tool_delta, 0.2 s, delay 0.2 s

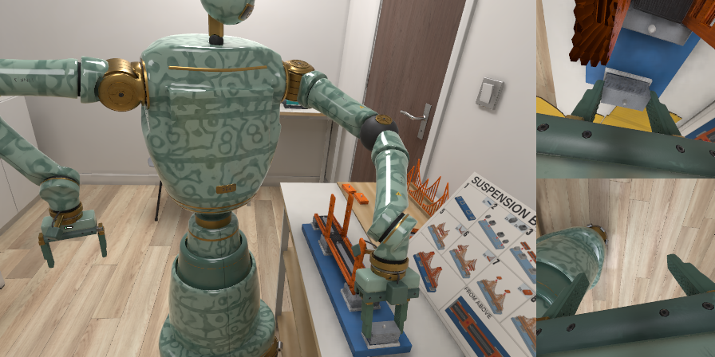R -461 586 685, 0 100 0, -92 0 -40, 110. L 256 544 462, 4 96 -26, 98 1 18, 58. Base. Camera 1376, 2 44 90, 100 -5 0

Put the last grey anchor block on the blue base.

R500500500 L502500507500500500496 B500500500
